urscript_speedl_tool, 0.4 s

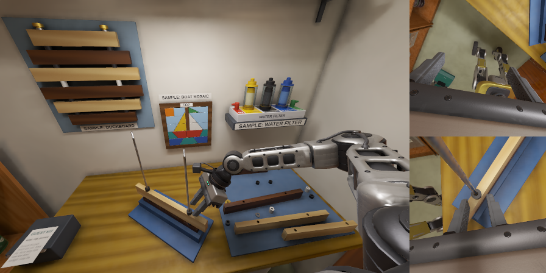R -32 441 307, -58 80 -16, -27 0 96, 31. L -340 134 38, 0 100 0, 85 0 53, 110. Base. Head -32 29. Camera 579, 0 48 88, 100 0 0

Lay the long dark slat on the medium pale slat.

speedl(in_tool([-0.177, 0.017, -0.138, -0.02, -0.40, 0.03]), a=5) # right
rq_move(182) # right
speedl(in_tool([0.000, 0.000, 0.000, 0.00, 0.00, 0.00]), a=5) # left
rq_move(0) # left
set_base([0.000, 0.000, 0.000])
set_head([0.00, 0.00])
